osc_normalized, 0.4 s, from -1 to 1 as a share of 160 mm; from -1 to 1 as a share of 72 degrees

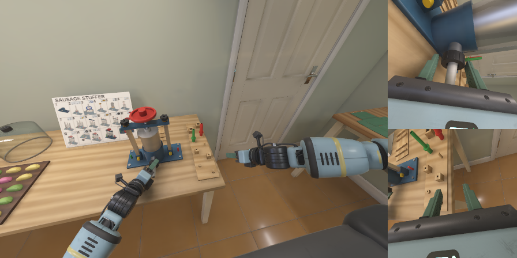R 525 -283 873, 67 28 -69, 14 -96 -26, 44. L 583 101 815, 87 -42 -28, 0 -55 83, 56. Base. Head -12 40. Camera 177 -17 1364, 75 -16 -64, -21 -98 0

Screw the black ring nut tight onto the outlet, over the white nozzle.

[0.000, 0.000, 0.000, 0.000, 0.000, 0.000, 0.20, 0.005, 0.006, -0.001, -0.074, -0.005, 0.001, 0.30, 0.000, 0.000, 0.000, 0.000, 0.000]
